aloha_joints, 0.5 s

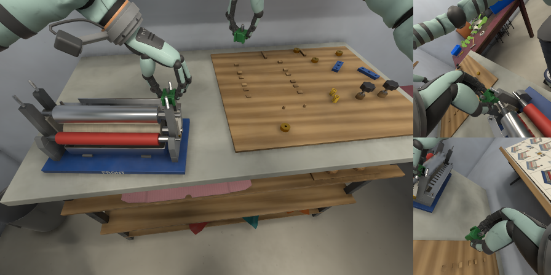R joints 113 41 -59 48 130 -93 1, 696 -80 212, 0 0 -100, 50 86 0, 20, tips 13 22 104, 17 54 105, 4 55 104. L joints 104 61 -60 95 144 -86 -7, 530 72 166, 0 0 -100, 1 100 0, 20, tips 13 -22 104, 18 -54 105, 4 -54 105. Torso joints 125. Base. Head 0 34. Camera 235 0 400, 62 0 -78, 0 -100 0
[1.809, 1.057, -1.048, 1.657, 2.506, -1.494, -0.118, 0.24, 0.013, -0.022, 0.104, 0.018, -0.054, 0.105, 0.004, -0.054, 0.105, 1.976, 0.715, -1.026, 0.831, 2.277, -1.616, 0.021, 0.24, 0.013, 0.022, 0.104, 0.017, 0.054, 0.105, 0.004, 0.055, 0.104, 0.125, 0.000, 0.000, 0.000, 0.000, 0.601]

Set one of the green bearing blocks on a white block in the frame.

[1.725, 1.053, -1.049, 1.704, 2.419, -1.422, -0.151, 0.06, 0.015, -0.042, 0.098, 0.017, -0.041, 0.101, 0.003, -0.048, 0.103, 1.976, 0.716, -1.026, 0.834, 2.277, -1.616, 0.023, 0.06, 0.015, 0.042, 0.097, 0.017, 0.039, 0.100, 0.004, 0.049, 0.103, 0.125, 0.000, 0.000, 0.000, 0.001, 0.601]
